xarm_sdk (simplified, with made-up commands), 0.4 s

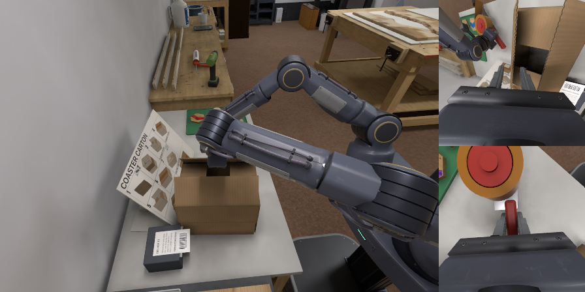R 526 -420 885, -23 -29 -93, -68 73 -6, 22. L 596 -149 1127, -5 -54 -84, 12 83 -54, 34. Base. Camera 628 321 1591, -5 -73 -68, -99 10 -3
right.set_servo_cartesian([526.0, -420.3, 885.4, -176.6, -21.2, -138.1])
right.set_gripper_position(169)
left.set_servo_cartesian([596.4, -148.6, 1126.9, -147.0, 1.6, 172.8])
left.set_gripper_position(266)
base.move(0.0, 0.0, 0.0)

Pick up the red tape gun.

right.set_servo_cartesian([525.7, -420.3, 877.3, -176.3, -21.9, -138.2])
right.set_gripper_position(0)
left.set_servo_cartesian([605.9, -145.6, 1123.8, -145.3, -0.3, 173.3])
